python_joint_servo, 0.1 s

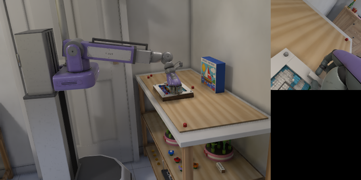R joints 1 79 70 -30 -71 86, 635 -82 39, 3 14 -99, 22 -97 -13, 0, tips 18 33 105, 18 61 105, 7 33 70, -8 29 64, -17 31 56. Torso joints 653. Base. Camera 384 -1516 582, 0 95 -33, 100 -3 -8
arm.servo_j([0.011, 1.384, 0.070, -0.519, -1.247, 1.499])
arm.gripper.move(0.000)
arm.move_thumb(0.018, 0.033, 0.105)
arm.move_index(0.018, 0.061, 0.105)
arm.move_middle(0.007, 0.033, 0.070)
arm.move_ring(-0.008, 0.029, 0.064)
arm.move_little(-0.017, 0.031, 0.056)
torso.move(0.653)
base.move(0.000, 0.000, 0.000)

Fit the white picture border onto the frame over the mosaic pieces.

arm.servo_j([0.011, 1.381, 0.071, -0.520, -1.245, 1.499])
arm.move_thumb(0.018, 0.032, 0.105)
arm.move_index(0.018, 0.062, 0.105)
arm.move_ring(-0.009, 0.029, 0.064)
arm.move_little(-0.018, 0.031, 0.056)
